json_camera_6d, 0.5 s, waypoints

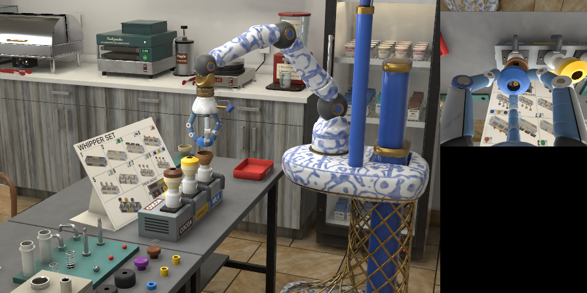R -50 -26 2130, -1 96 28, -78 17 -60, 51, tips 0 -33 146, 29 17 146, -29 17 146. Base. Camera 818, 0 -96 -28
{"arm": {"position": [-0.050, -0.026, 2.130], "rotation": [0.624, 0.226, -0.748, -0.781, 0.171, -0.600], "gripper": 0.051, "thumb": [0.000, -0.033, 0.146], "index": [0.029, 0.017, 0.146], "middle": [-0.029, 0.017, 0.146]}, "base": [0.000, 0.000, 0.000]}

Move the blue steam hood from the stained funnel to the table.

{"arm": {"position": [-0.023, -0.013, 2.213], "rotation": [0.624, 0.226, -0.748, -0.782, 0.173, -0.599], "gripper": 0.036, "thumb": [0.000, -0.015, 0.139], "index": [0.006, 0.003, 0.136], "middle": [-0.005, 0.004, 0.136]}, "base": [0.000, 0.000, 0.000]}
